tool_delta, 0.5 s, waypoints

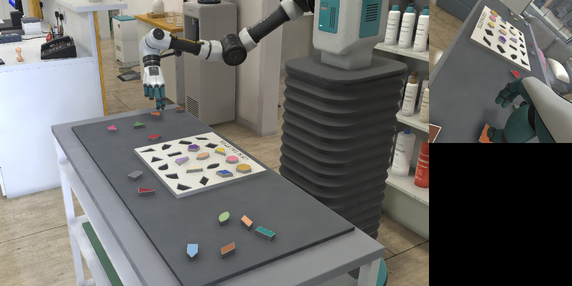R -204 553 1592, 0 100 0, 20 -1 -98, 42, tips 15 18 125, 23 75 126, 6 75 126, -10 40 66, -21 39 60. Base. Camera 1426, 0 41 91, 100 0 0

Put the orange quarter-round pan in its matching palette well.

R494475516501500502501t500500500i500500500m500500500l500500500 B500500500
